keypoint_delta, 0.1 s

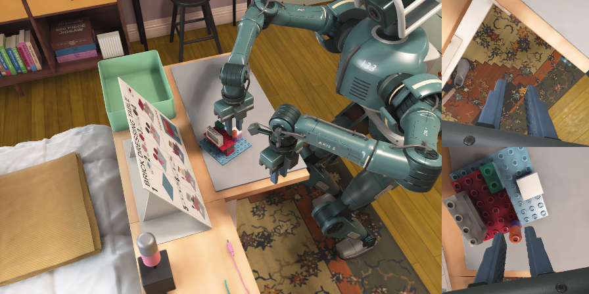R 15 919 887, 1 100 0, 85 -1 53, 24. L 131 888 678, 0 100 0, 76 0 65, 24. Base. Camera 1028, -2 75 66, 100 3 0

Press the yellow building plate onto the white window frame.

R500468508 L500500500
